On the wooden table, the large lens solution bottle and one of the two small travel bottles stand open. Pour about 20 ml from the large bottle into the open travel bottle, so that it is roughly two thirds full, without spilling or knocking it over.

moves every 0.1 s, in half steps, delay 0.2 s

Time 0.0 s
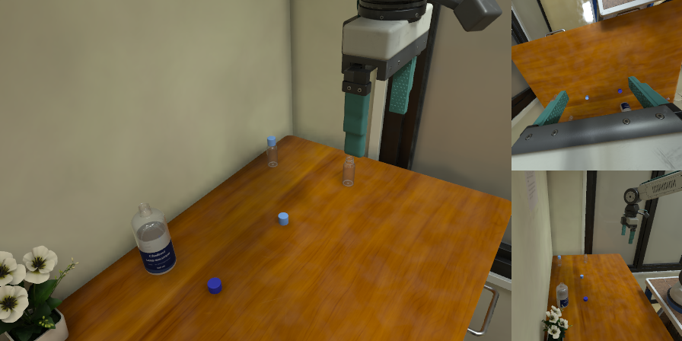C534 R531558352500600500438500422110

hold
R494504500498502502500
R486508497498506506500
R474516497493512512500
R462524496491516516500
R452530498489520520500
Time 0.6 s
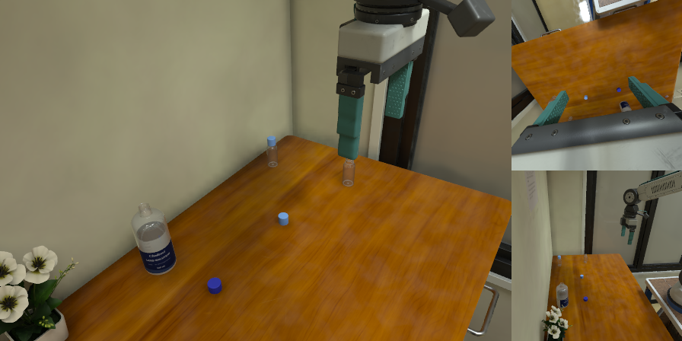C534 R529559351497600499435497424110

R446530494485524521500
R444530495483526521500
R444528495485526521497
R444526495485528521500
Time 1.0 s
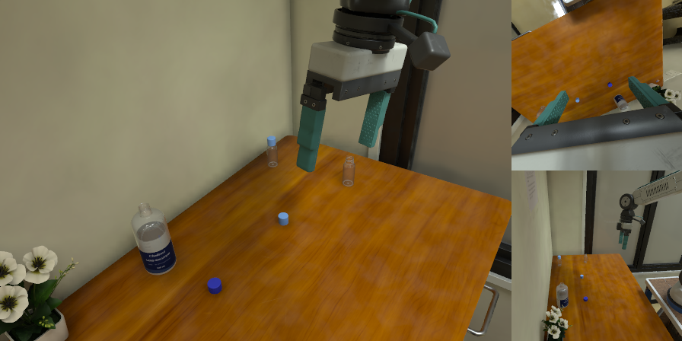C534 R518565351482598490425480437110

R446524498483528521496
R448522500481526521500
R450518500481526519500
R450518500481528517500
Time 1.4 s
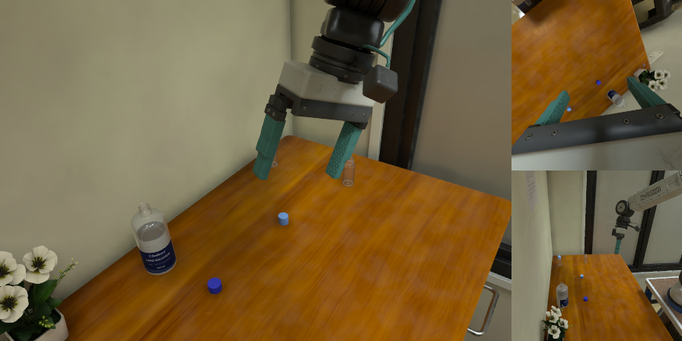C534 R506571350464592484419460457106

R450516502481528517500
R454516504479526517500
R456514504479526517497
R456514504479528517500
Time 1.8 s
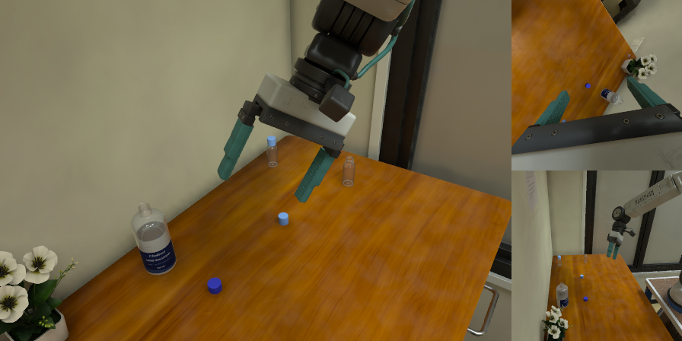C534 R494575350448583480419445482106

R458512506479528515500
R460512508479526515500
R461512510479526513500
R463512510477528513500
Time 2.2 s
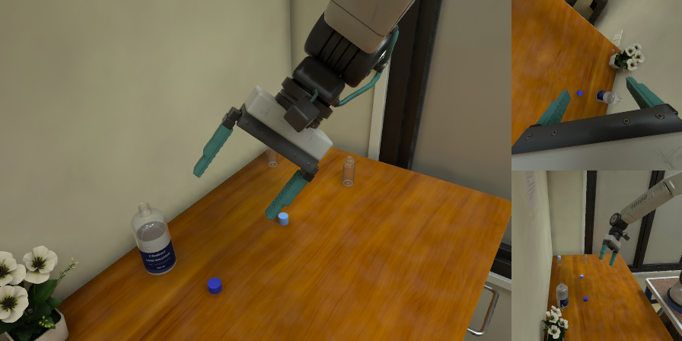C534 R485578352435573479425435508103

R465512512477528513500
R467514515477526513500
R467514515477526513497
R471514515475528513500
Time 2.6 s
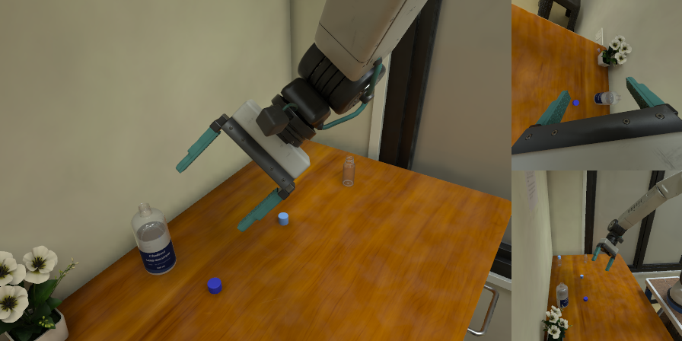C534 R477581354424563483436432534103

R473514517475528511500
R473516519475526511500
R475516519477526511500
R477516521477526511500
